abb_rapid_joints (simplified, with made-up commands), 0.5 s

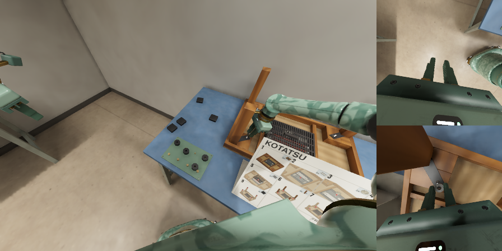R joints 72 69 -91 82 112 -70 -44, 460 -458 87, 4 14 -99, 96 -28 0, 21. L joints 102 59 -82 90 120 -113 24, 556 382 358, 21 5 -98, -67 -72 -18, 21. Torso joints 309. Base. Head -15 50. Camera 152 -20 641, 62 -17 -77, -26 -97 0
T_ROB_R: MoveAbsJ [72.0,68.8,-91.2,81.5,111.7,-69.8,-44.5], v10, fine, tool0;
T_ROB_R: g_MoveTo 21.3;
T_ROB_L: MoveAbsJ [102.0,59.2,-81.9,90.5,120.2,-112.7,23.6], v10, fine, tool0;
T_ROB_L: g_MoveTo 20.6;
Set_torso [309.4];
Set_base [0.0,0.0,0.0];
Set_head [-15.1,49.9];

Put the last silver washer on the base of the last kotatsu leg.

T_ROB_R: MoveAbsJ [71.3,68.0,-91.4,81.7,110.7,-68.7,-43.8], v10, fine, tool0;
T_ROB_R: g_MoveTo 0.1;
